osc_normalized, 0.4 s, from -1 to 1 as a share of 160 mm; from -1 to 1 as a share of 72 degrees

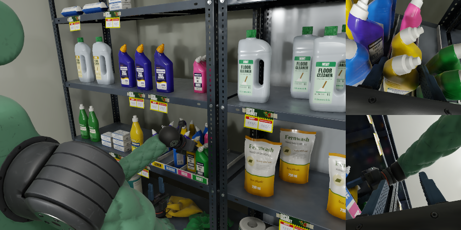R 722 -26 -1, -1 -1 100, -97 26 0, 55. L 897 -143 99, 78 -21 -59, -26 -97 0, 55. Base. Camera -236 -583 642, 86 41 -29, 41 -91 -6

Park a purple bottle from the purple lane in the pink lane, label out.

[-0.002, 0.000, 0.002, 0.000, 0.000, 0.000, 0.00, 0.000, -0.001, -0.003, 0.000, 0.000, 0.000, -0.25, 0.000, 0.000, 0.000]
